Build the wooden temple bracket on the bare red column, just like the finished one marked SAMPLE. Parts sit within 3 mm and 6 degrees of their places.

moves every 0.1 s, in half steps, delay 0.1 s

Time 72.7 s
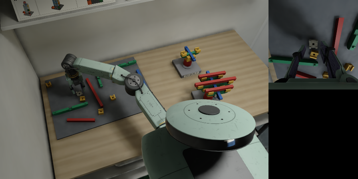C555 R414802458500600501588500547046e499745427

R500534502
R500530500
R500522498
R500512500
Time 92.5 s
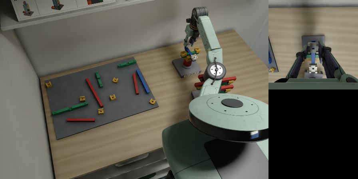C555 R586770529495599511594501533031e599733436

R500506500
hold
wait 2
R498502502
R498506504500498500500
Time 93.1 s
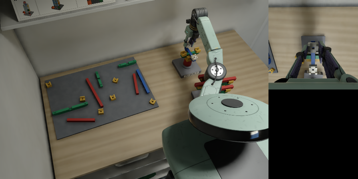C555 R586772529495599511594501533031e600734436

R498512502
R500512500
R500510500
R500508500
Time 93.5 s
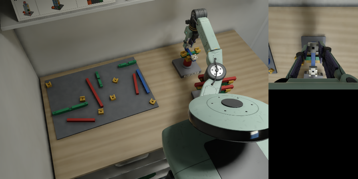C555 R585773530495599511594501534031e600735436

R500508500
R502508500
R500506500
R500504500
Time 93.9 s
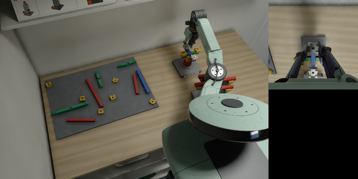C555 R585775530495599511594501534031e601736436

R500502500
R500502500
hold
hold
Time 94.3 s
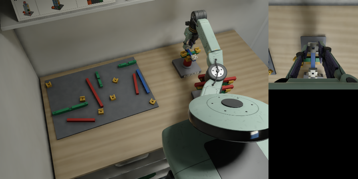C555 R586776530495599511594501534031e601736436

R500500500500500500510
hold
hold
hold
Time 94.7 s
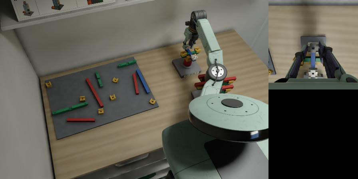C555 R585776530495599511594501534039e601736436

hold
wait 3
R500482500
R498466500
R494456498500498500500
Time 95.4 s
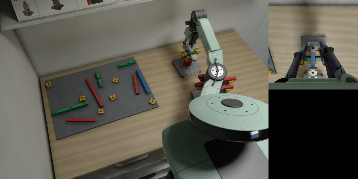C555 R585774530495599511594501534042e601735436

R486464493500496500500
R469472484500492500500
R450478472500490498489
R431486461498486498500
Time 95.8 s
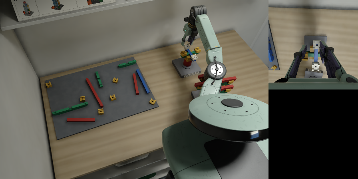C555 R581767527495599511593501537042e599732435

R413492452498482500500
R402500447498478500500e517500493
R400504445498476500500
R398508445496476500500
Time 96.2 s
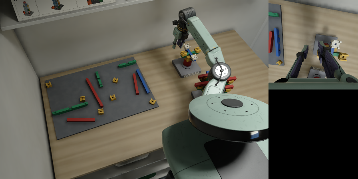C555 R566765519495599510588499547031e603730433

R396510442496474500500
R396512442496474500500
R398514445498472500500
R396516444498472500500
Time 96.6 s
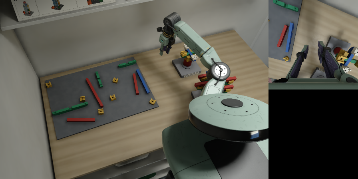C555 R542767505494600507577499564031e602730433

R396516444498472500500
R398516445496472500500
R398516445496470500500
R398518445498470500500
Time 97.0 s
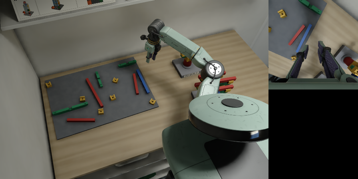C555 R521771494494600505562500578031e595730436

R396518442498470500500
R398520443498470498500
R400520445498470498500
R400520447500470498500
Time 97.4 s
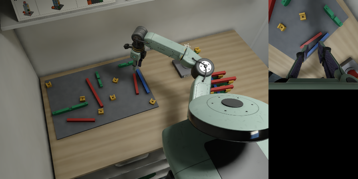C555 R500775482495600503544500590031e584731440

R398520445500470500500
R400520445498470500500
R398522445498470498500
R400524447500472498500
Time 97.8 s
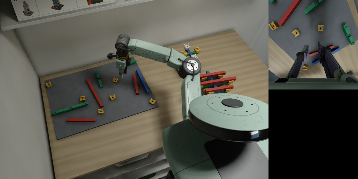C555 R479779470496600501523500597031e569733443

R398524443500472498500
R398524445500472500500
R400524445500472500500
R400524445500472500500
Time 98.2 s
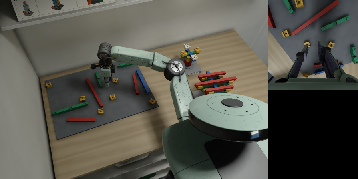C555 R458784459497600500503500600031e550735443

R400524445500472498500
R400528445502474498500
R398528445502476500500
R402528447502478500500
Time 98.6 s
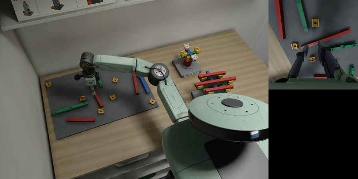C555 R438789447499600500484500599031e530738438

R404528447500478500500
R413528452500480500500
R427526461502484500500
R440524468502488500500
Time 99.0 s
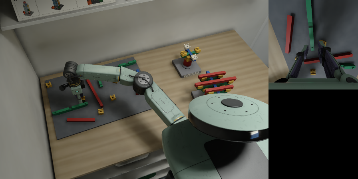C555 R419795437500600499470501595031e510743427

R454524475502490500500
R473522488
R488518495
R498512502500500502500
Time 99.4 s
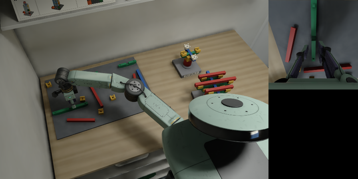C555 R411800432501600500464500593031e500746419

R500508500
hold
hold
hold
R500518502
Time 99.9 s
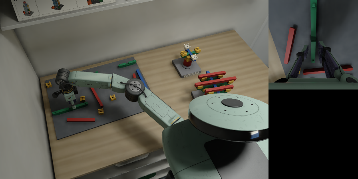C555 R411801432500600500464500593031e500747419

R498534502
R500540502
R500530500
R500518500
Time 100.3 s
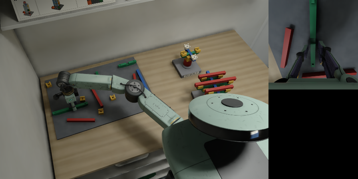C555 R411807433500600500464500593031e500749420

hold
hold
R500498500500500500470
hold
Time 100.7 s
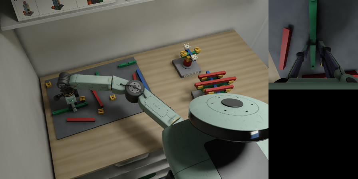C555 R410809432500600500464500593031e500751420

hold
hold
hold
hold
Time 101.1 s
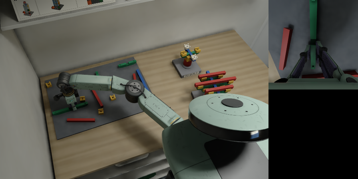C555 R410809432500600500464500593016e500750420

hold
hold
hold
hold
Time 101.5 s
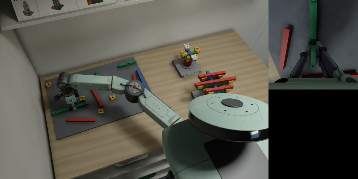C555 R410809432500600500464500593015e500750420

R506486502
R514470507
R531458514
R550456524
R572454535
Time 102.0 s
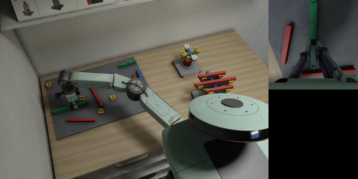C555 R413804434500600500464500593015e503748422

R585454540
R595456545
R599458545
R601462547
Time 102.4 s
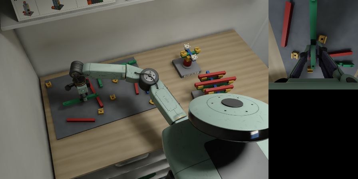C555 R430795442499600501464499593015e520742434

R603464547
R601466547
R603466547e593492523
R603468547e591492516
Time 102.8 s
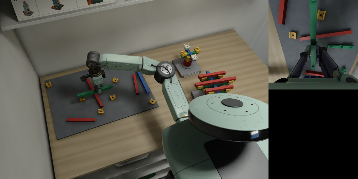C555 R448788450500600500464499593015e540737441

R603470549
R603470549
R603470549
R603474547500502498500
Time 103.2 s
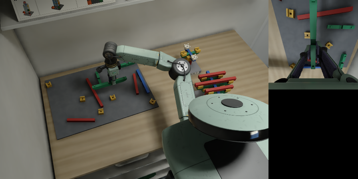C555 R469781460500600500464500593015e559735444

R603474547
R603474547
R603474547498500500500
R603476549
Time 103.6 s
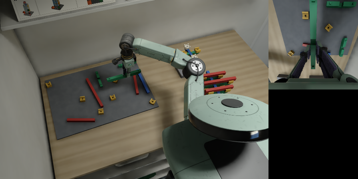C555 R493775471500600501465499594015e576733442

R605476550
R603478547
R605478548
R603480547
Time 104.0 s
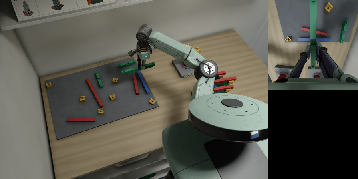C555 R514770482500600500465500594015e590733439

R605480550
R603482549
R605482550500502498500
R605482548
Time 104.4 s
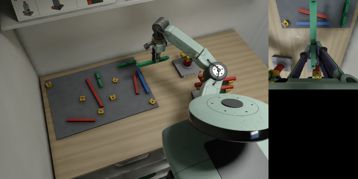C555 R535766492500600499465500594015e600732435

R605482550
R605486550
R603488547
R605490548
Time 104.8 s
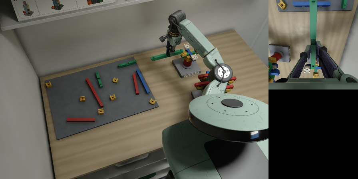C555 R557763502500600499465501594015e605731432

R605490550
R603496549
R593500545
R583506540
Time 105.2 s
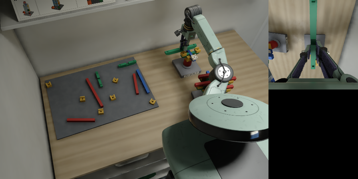C555 R578761512500600499466501594015e605731432

R568512533
R546520523
R531526516
R513524509
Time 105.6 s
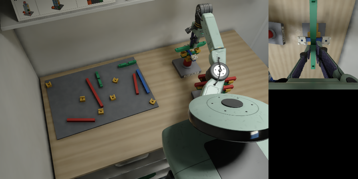C555 R593763519500600499466501594015e601732434

R504516504
R500508500
R500504500
hold
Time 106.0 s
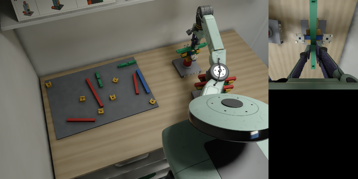C555 R595767520501600500466501594015e602733435

R498502500
hold
R500500500
hold
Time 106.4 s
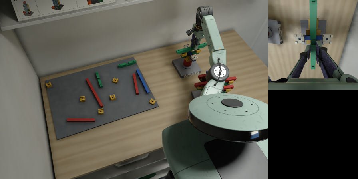C555 R594767520501600500466501594015e602734434

hold
R500502500
R500506502
R502508502
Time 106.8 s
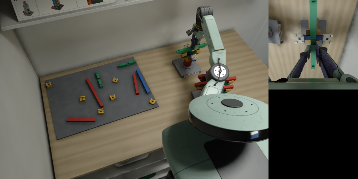C555 R594768520501600500466500594015e602734435

R500508500
R500508500
R500508500
R500508500
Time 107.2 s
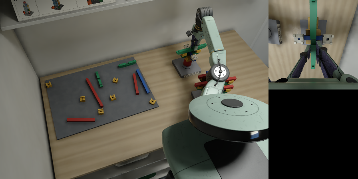C555 R595769520501600500466501594015e603735435

R500506500
R500506500502502500500
R500506500
R500504500
